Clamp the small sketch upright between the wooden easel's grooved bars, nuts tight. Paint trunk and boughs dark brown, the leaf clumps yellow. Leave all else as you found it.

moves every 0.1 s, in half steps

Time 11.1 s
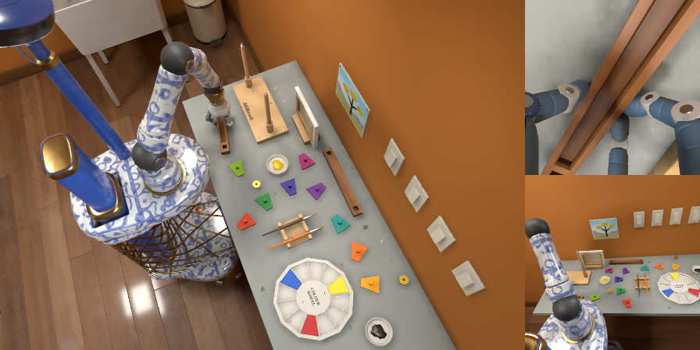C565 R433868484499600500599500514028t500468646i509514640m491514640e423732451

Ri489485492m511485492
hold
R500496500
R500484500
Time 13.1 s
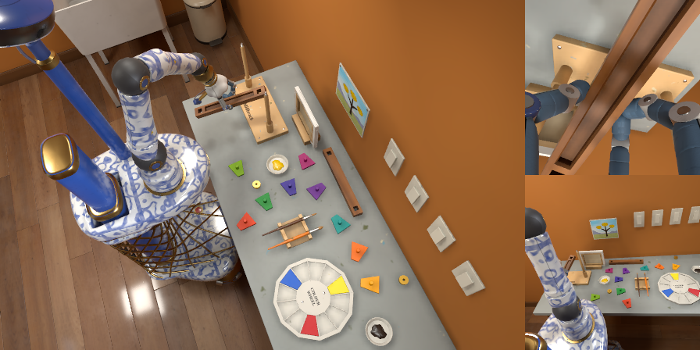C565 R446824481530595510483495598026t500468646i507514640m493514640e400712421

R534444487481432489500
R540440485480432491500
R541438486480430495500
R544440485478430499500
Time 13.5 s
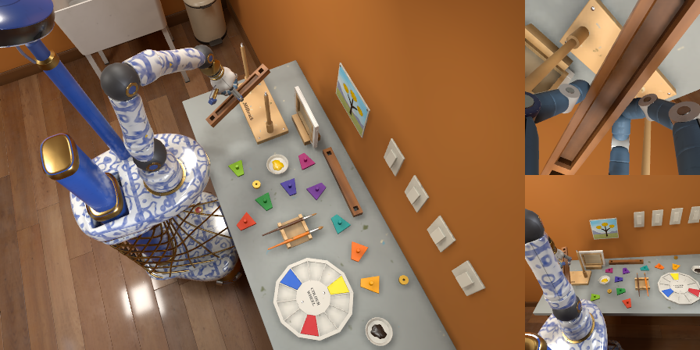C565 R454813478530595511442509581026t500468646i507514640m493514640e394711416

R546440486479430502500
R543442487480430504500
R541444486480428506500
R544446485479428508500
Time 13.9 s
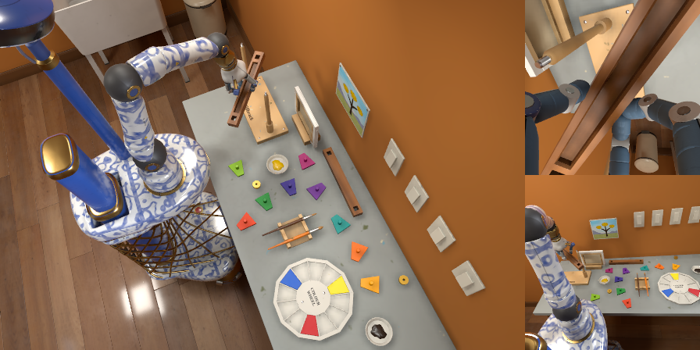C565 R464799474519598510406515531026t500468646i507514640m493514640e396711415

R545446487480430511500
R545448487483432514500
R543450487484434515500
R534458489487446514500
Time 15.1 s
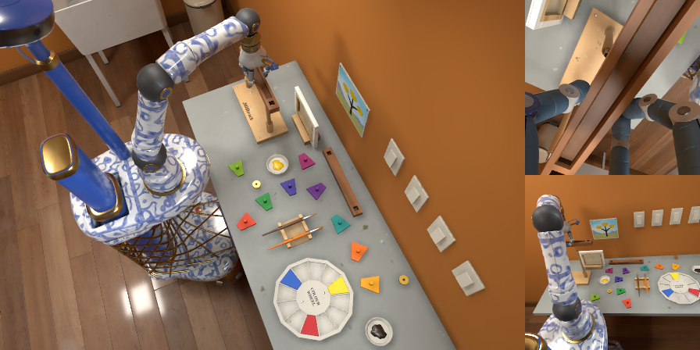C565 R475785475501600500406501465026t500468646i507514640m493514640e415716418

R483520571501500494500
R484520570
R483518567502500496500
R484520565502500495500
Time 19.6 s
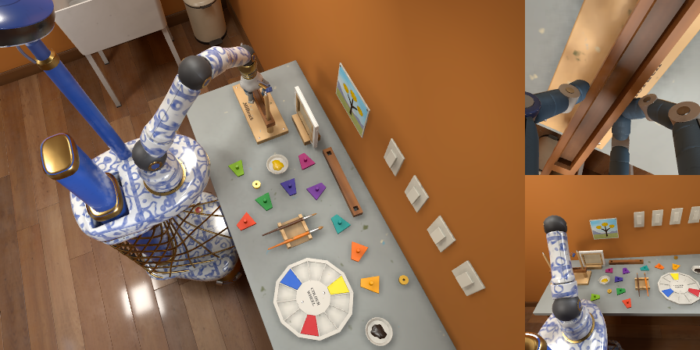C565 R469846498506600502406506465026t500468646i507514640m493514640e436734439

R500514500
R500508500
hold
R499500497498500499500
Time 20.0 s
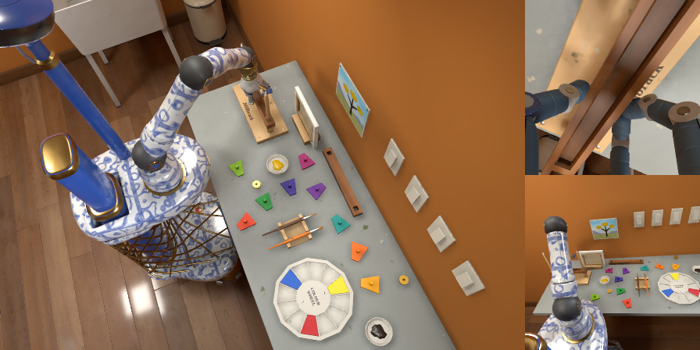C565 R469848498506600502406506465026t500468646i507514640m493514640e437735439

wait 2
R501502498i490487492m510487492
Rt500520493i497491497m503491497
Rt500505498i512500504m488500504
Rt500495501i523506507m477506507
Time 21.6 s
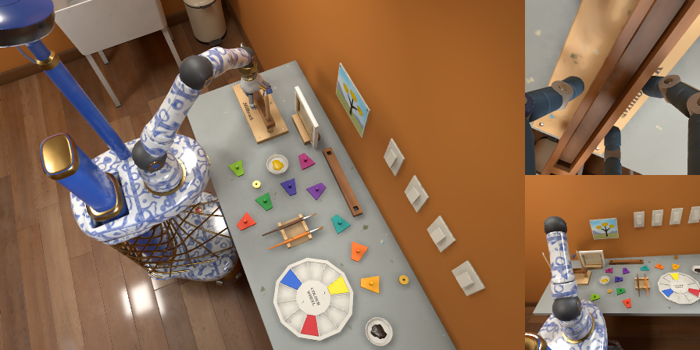C565 R469848497506600502406506465061t500461647i533519647m467519647e437735440

R497468501t500497500i502501500m498501500
R491454496
R479446493
R452450485
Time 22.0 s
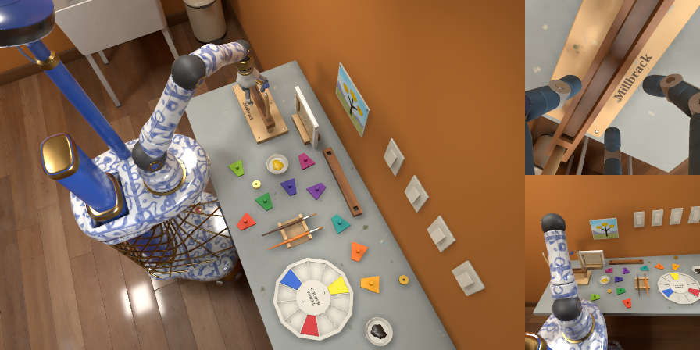C565 R466838496507600502407507465065t500459647i535520647m465520647e433730436

R428460474
R414464468502504501500
R414464468504508500500t500501500
R446470478509516495500
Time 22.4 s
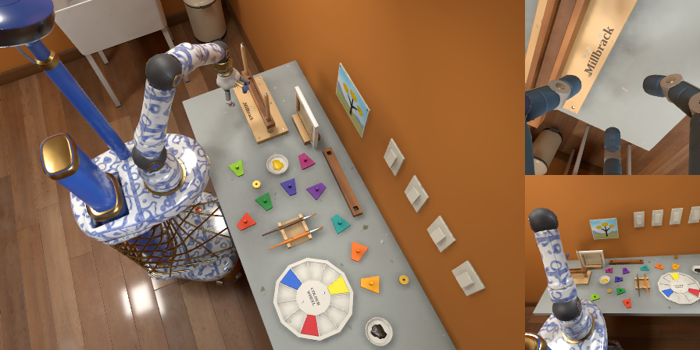C565 R450831490508600504406508468066t500459647i535520647m465520647e419719429

R486478492512528492500t500503500i498499500m502499500
R528484506519544491500i495497499m505497499
R555484514527556488500i498499500m502499500
R567484517531562490500t500503499i496498499m504498499
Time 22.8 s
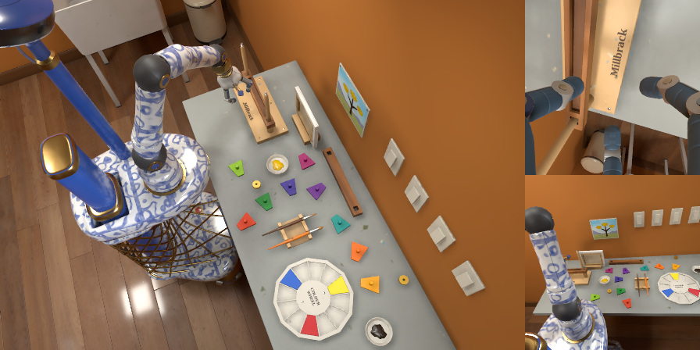C565 R456826492519597516402519507059t500462647i532519646m468519646e412716426

R569484518534562493500t500509498i490495497m509495497
R570482516532562497500t500501500i499499500m501499500
R570482514530564501500t500506499i493496498m507496498
R569484513530564507500t500499501i502501502m498501502
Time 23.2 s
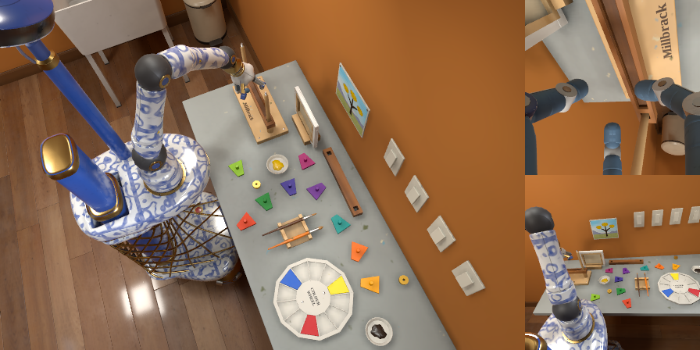C565 R471822496530592527417511555047t500467646i527515645m473515645e413716427

R567486512528564510500t500503500i496498500m504498500
R567486508526564511500t500509498i489493497m511494497
R559488505524564515500t500502501i499500501m501500501
R554490502522564519500t500503500i497498500m503498500
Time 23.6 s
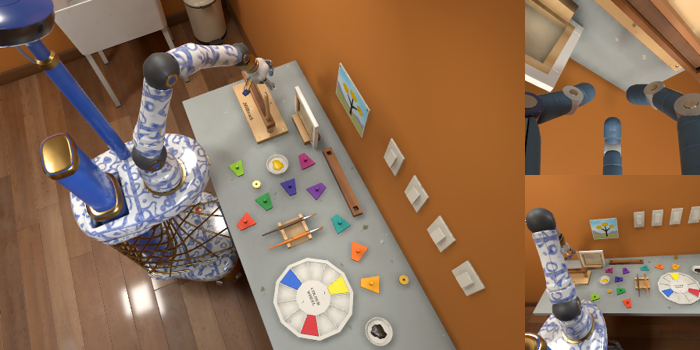C565 R484820497533590528448492585034t500473645i520512644m479512644e417719430

R551490499520564520500t500497501i506503502m494503502
R548490495517566521500t500498501i504502501
R545492494516566523500
R545492492513564524500
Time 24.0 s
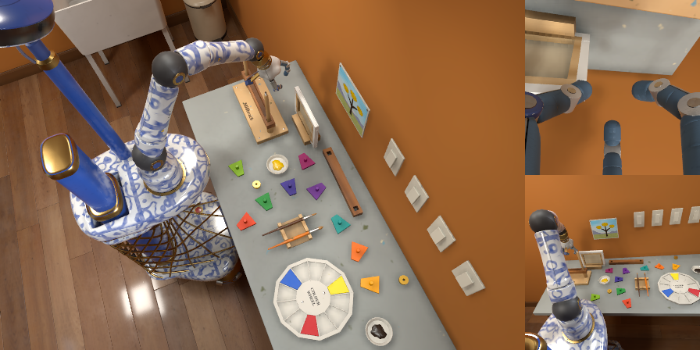C565 R494818496531592524498475597044t500470647i526515646m474515646e422722433

R544494489511564525500
R542494488506566525500
R541494488504566526500
R539496487501564527500
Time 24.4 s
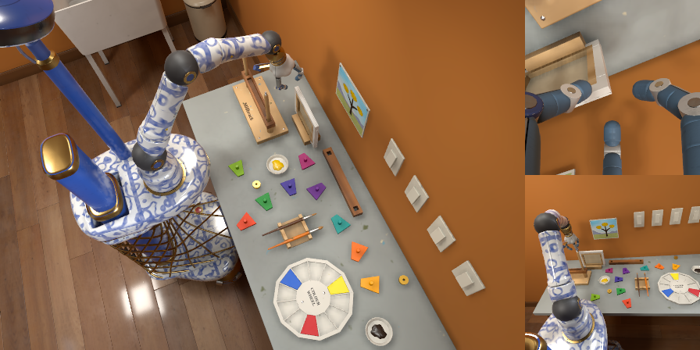C565 R505817493521597515555476580045t500469647i526515647m474515646e428728439

R537496486498564528500
R535494485495564526500
R534494487491562525500
R527496488491552520500
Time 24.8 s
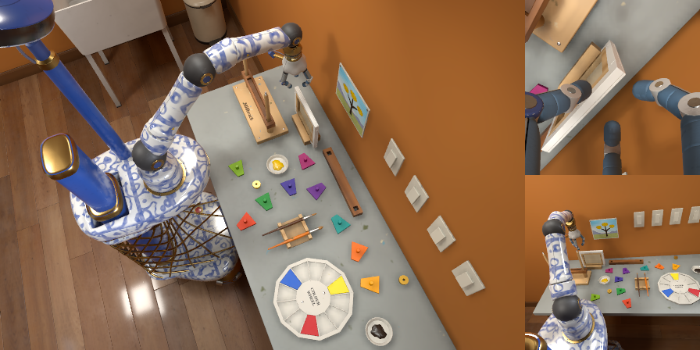C565 R512815490506600504588493546045t500469647i526515647m473515646e438739445

R519498491492538514500
R511498494494522508500
R505500498498510504500
R501500498
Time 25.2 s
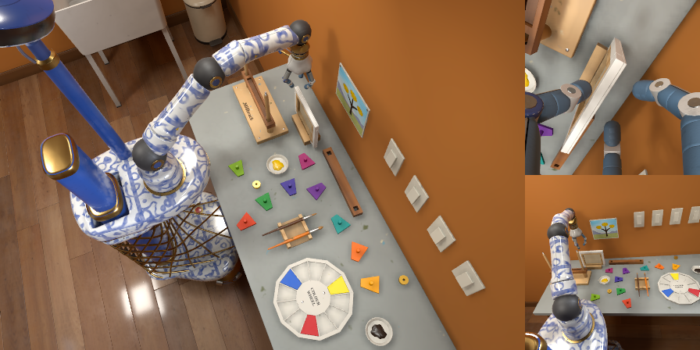C565 R514815489500600500595500532045t500469647i526515647m473515646e444747448

R501498498500500500500
hold
hold
R513514466
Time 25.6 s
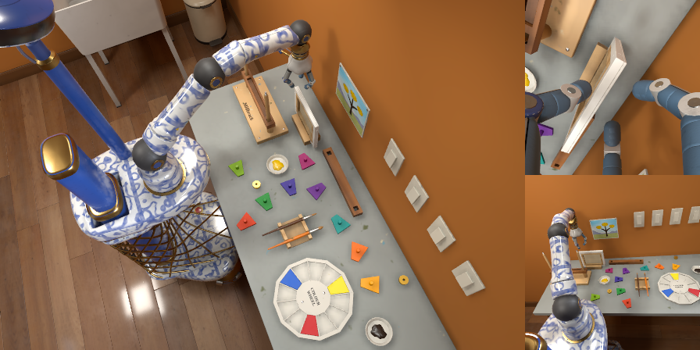C565 R514816488500600500594500533045t500469647i526515647m474515646e444747448

R525528435
R529534425
R524538436e511498481
R514544458e508504493
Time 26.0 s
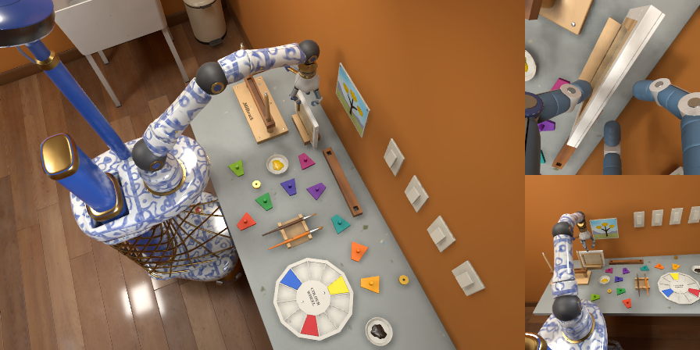C565 R520824474500600500595500533045t500469647i526515647m473515646e446746442

R507550479
R503542493
R500530500
R497514501
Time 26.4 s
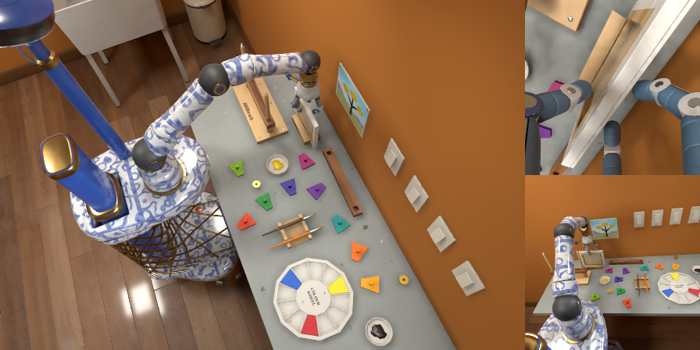C565 R521832472500600500595500533045t500469647i526515647m473515646e448748443

hold
hold
Rt500504500i498499500m502499501
Rt500509500i493496500m507496501
Rt500513500i490494500m510494500
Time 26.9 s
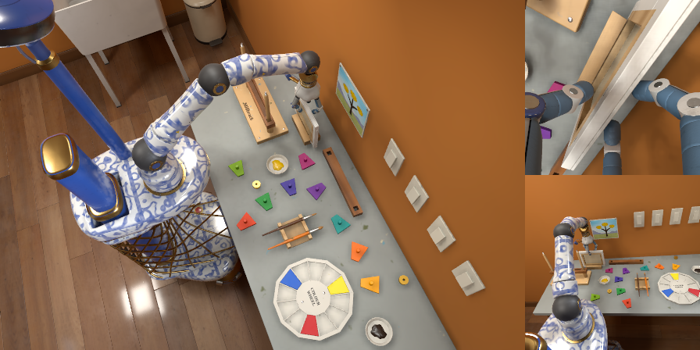C565 R520832472500600500595500533040t500473647i524514647m475514647e448748443

Rt500513500i489494500m511494500
Rt500506500i495497500m506497500
Rt500501499i500500499m505497499
Rt500507497i493495496m507495496
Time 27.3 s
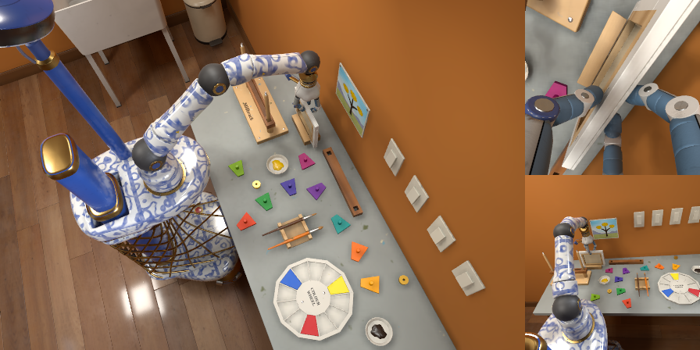C565 R520832472500600500595500533023t500481647i518511647m483510647e448748443

Rt500515493i483490491m516490491
Rt500522489i476485485m524486484
Rt500523488i477485485m523485484
Ri484486489m516486488
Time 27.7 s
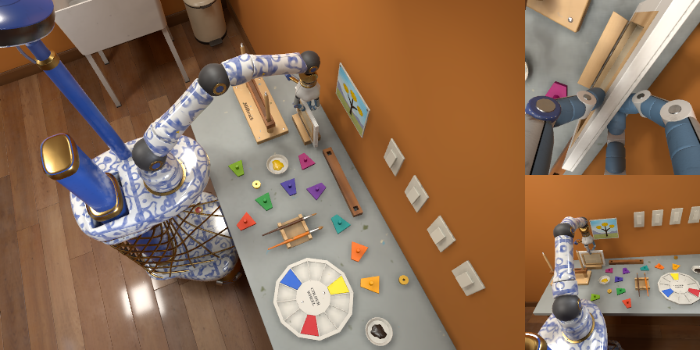C565 R520832472500600500595500533009t500484646i507508643m494508643e448748443

Rt500519490i490487492m509487493
Rt500517491i492488493m506488494
Rt500516492i494488494m505488495
Rt500515492i495488495m503488495
Rt500515493i496489496m502489496
Rt500515493i497490496m501489497
Rt500515493i498490497
R501498498t500515493i499490497m500490498
Rt500514493i500491497m499490498
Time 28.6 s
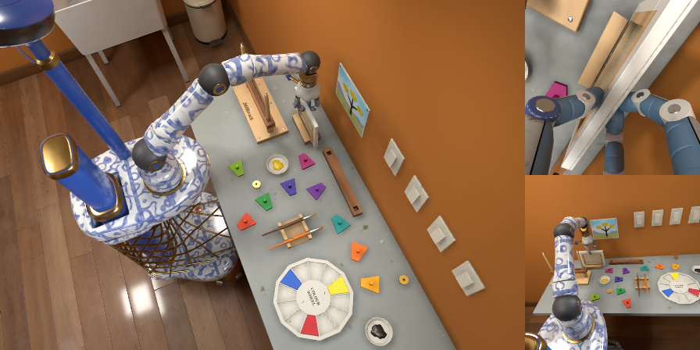C565 R520832472500600500595500533010t500483647i509507644m492508644e448748443

R500498500i500491498m498491498
Rt500512495i494494496m506494496
hold
R500494500
R500486500m504494496
R500474500i496494497
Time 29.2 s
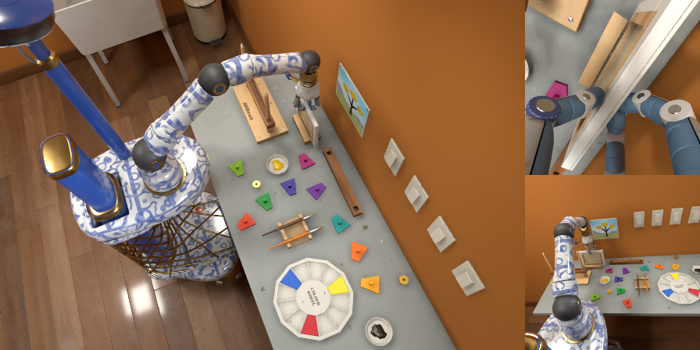C565 R520831472500600500595500533011t500483647i508509644m493509644e448748442

R500464500t500511495m503494497
R498448499500498500500
R495430502500494500500
R479424508500480500500
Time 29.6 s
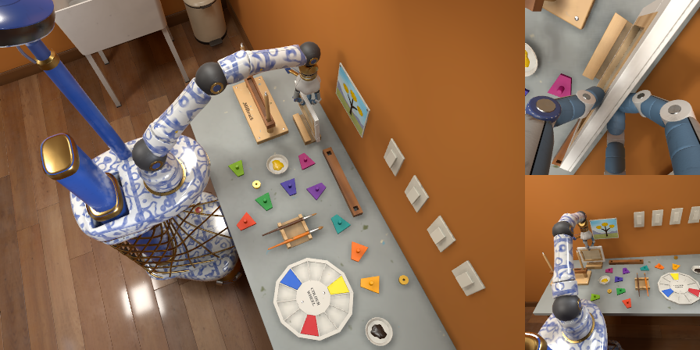C565 R520820472500600500594500535011t500483647i508509644m492509644e446745441

R457432518500458500500
R441442524499440502500
R437450524499432502500
R437458522499430502500
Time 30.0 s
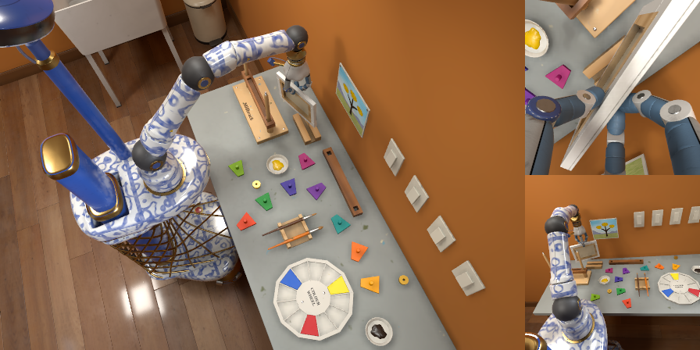C565 R509807477500600500572500569011t500483647i508509644m492509644e437735439

R442464522499428502500
R445472519500428500500
R449482516502428501500
R451486515501430503500
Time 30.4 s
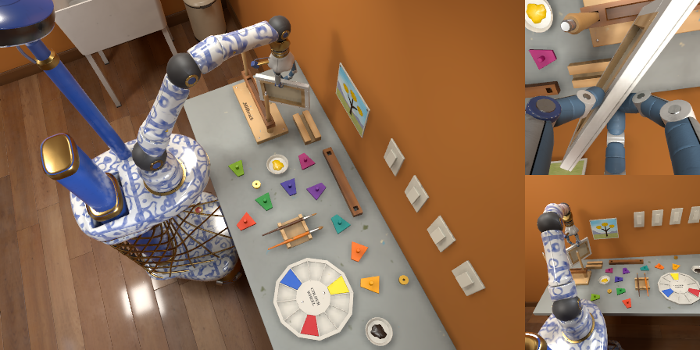C565 R496801481501600500525499597011t500483647i508509644m492509644e429727436

R452490514499430502500
R450494515499428502500
R449494512500428500500
R450494513500428500500
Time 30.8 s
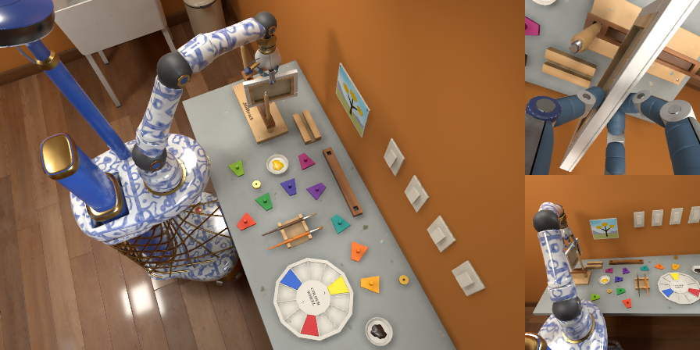C565 R485800484500600500472500596011t500483647i508509644m492509644e424723433

R449496512499430502500
R449496512499430502500
R449496512501428503500
R450496513502428501500
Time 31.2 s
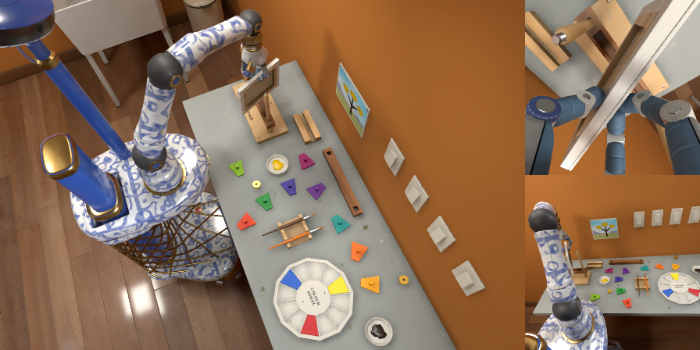C565 R474799487500600500426500567011t500483647i508509644m492509644e419720430

R451498511500428500500
R449498510500430500500
R451498511499430502500
R451498511499428502500
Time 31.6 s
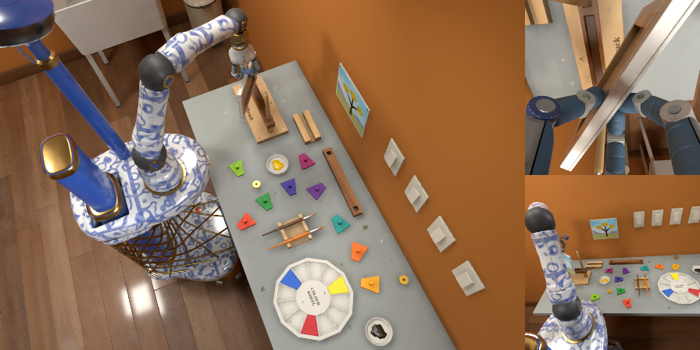C565 R463799489500600500402500520011t500483647i508509644m492509644e414717427

R453498512501428503500
R465498510502436501500
R485502513500448500500
R516506518500466500500
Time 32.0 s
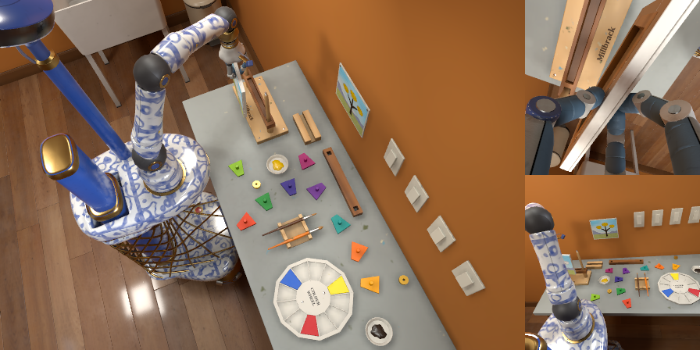C565 R456799492500600500404500472011t500483647i508509644m492509644e413716426

R547508523500484500500
R556508521
R547508517
R530504511
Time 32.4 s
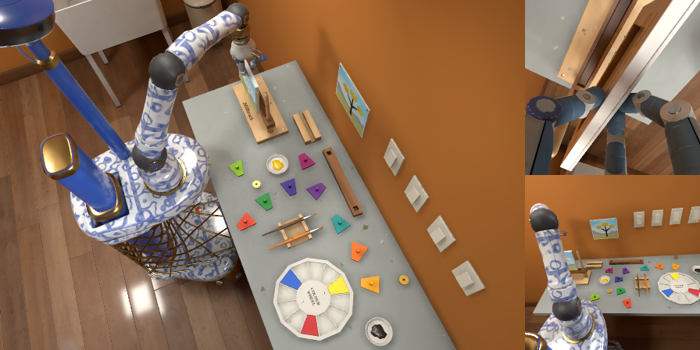C565 R466801496500600500406500465011t500483647i508509644m492509644e421721431

R515502505
R508500501500500500500
R502498501
hold
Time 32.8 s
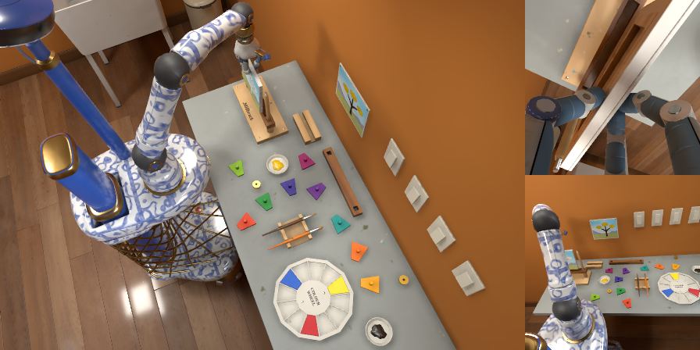C565 R468801497500600500406500465011t500483647i508509644m492509644e423722432

hold
hold
R505514502503500493500
R509528504506498487500
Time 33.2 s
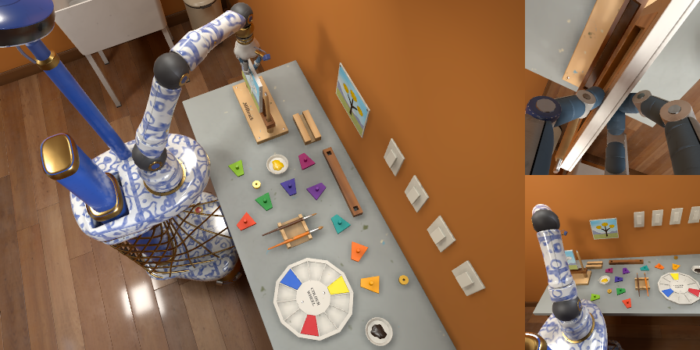C565 R469802497501600500406500465011t500483647i508509644m492509644e423722432

R507528503505498489500
R504522500
R502512501e495500506
hold
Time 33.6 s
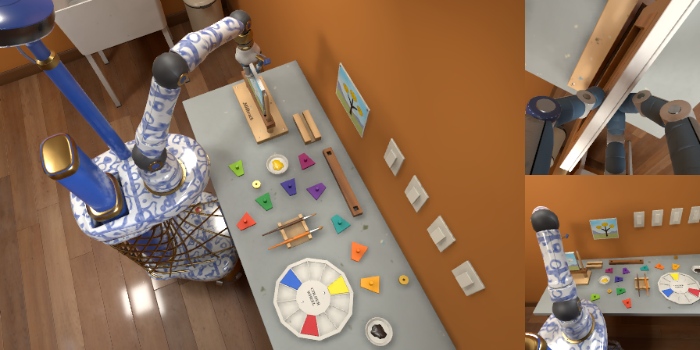C565 R470808498506600503407507464011t500483647i508509644m492509644e422722433

R500498500501500498500
hold
hold
hold
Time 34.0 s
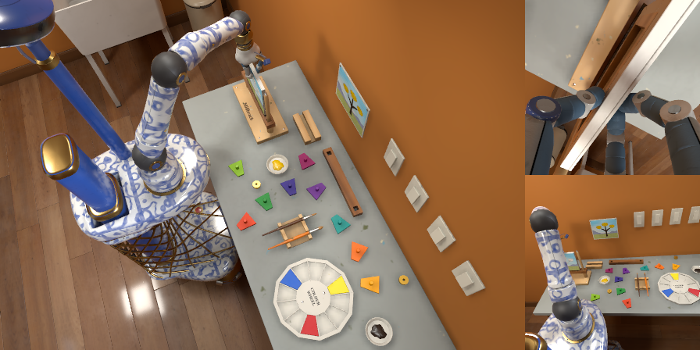C565 R470808498507600503407508465011t500483647i508509644m492509644e422722433

R500502500
R500508500
R500510500
R500508500
